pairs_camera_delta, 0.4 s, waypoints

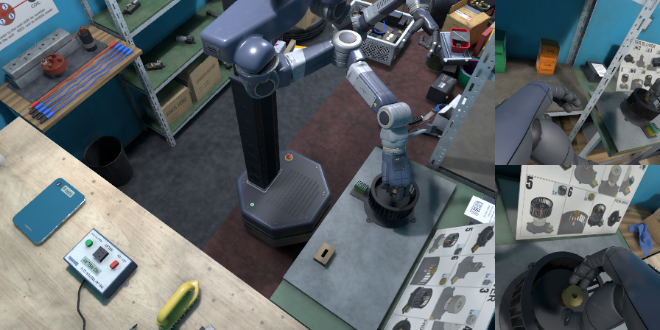R 444 73 1156, 10 56 82, 7 82 -57, 32, tips 15 23 124, 23 70 125, 6 70 125, -10 41 59, -22 40 54. L 569 -388 1296, -44 89 15, -79 -46 40, 80, tips 15 1 125, 24 -94 125, 6 -94 125, -10 -40 66, -21 -39 59. Base. Camera 2060, -10 -56 -82

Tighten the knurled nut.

R: position x=+0 y=+0 z=+0 rotation rx=-3.7 ry=-18.8 rz=-27.7 grip=+1 thumb thumb_x=+0 thumb_y=+0 thumb_z=+0 index index_x=+0 index_y=+1 index_z=+0 middle middle_x=+0 middle_y=+0 middle_z=+0 ring ring_x=+0 ring_y=-1 ring_z=+5 little little_x=+0 little_y=+0 little_z=+4 | L: position x=+0 y=+0 z=+0 thumb thumb_x=+0 thumb_y=+0 thumb_z=-1 middle middle_x=+0 middle_y=+0 middle_z=+0 ring ring_x=+0 ring_y=+0 ring_z=+0 little little_x=+0 little_y=+0 little_z=+0 | base forward=+0 left=+0 turn_left=+0.0
